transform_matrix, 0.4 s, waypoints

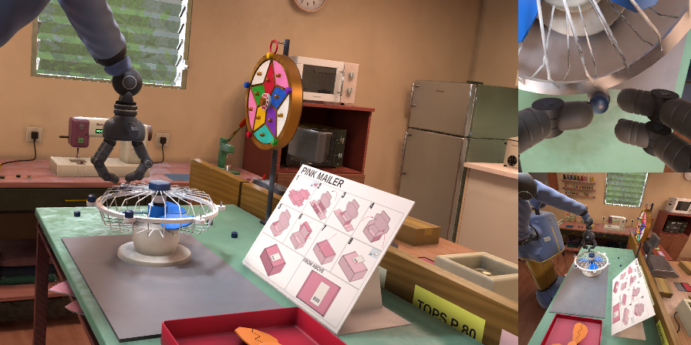R 590 33 1027, 0 0 -100, -95 -30 0, 19, tips 0 -21 159, 15 20 160, -15 20 161. Base. Camera 639 -1498 1333, 20 97 -16, 98 -19 10
matrix: 0.300 -0.954 0.001 0.590 -0.954 -0.300 -0.003 0.033 0.003 0.000 -1.000 1.027; gripper: 0.019; thumb: 0.000 -0.021 0.159; index: 0.015 0.020 0.160; middle: -0.015 0.020 0.161
base: 0.000 0.000 0.000

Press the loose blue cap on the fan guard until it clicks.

matrix: 0.300 -0.954 -0.001 0.578 -0.954 -0.300 -0.003 0.029 0.002 0.002 -1.000 1.018; gripper: 0.018; index: 0.015 0.019 0.160; middle: -0.015 0.020 0.160
